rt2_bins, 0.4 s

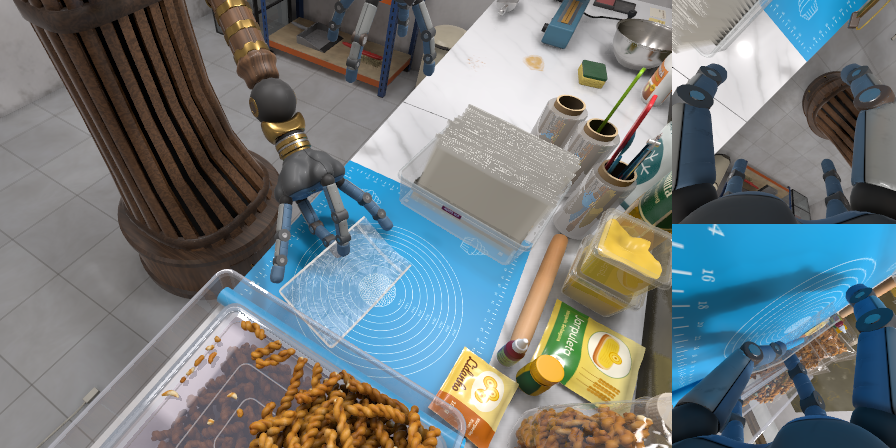R 708 -237 795, 75 -38 -54, 55 -9 83, 0, tips 0 -9 179, 115 0 177, 0 9 180, -126 0 173. L 576 115 965, 0 0 -100, 0 -100 0, 195, tips 0 110 179, 110 0 179, 0 -110 179, -110 0 179. Camera 886 -582 1354, -29 54 -79, 85 53 5

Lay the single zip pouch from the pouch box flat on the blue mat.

0 129 129 127 128 128 128 255 128 128 128 128 128 128 128 128 128 128 128 128 128 128 128 128 128 128 0 128 128 128 128 128 128 128 128 128 128 128 128
